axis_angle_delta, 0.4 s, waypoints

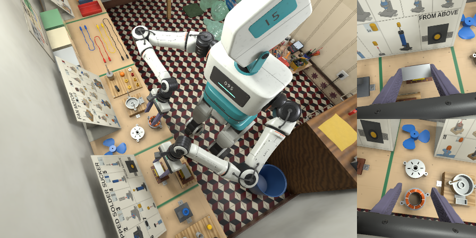R 426 -217 930, 42 -11 -90, -25 -97 0, 76. L 566 27 924, 41 -11 -91, -25 -97 0, 68. Camera 647 179 1887, -31 -27 -91, -74 67 6

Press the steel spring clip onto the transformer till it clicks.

right position: 0.0 0.0 0.0
left position: -0.1 0.0 -0.4; rotation: 0.40 0.91 0.00 0.5; gripper: 5.8
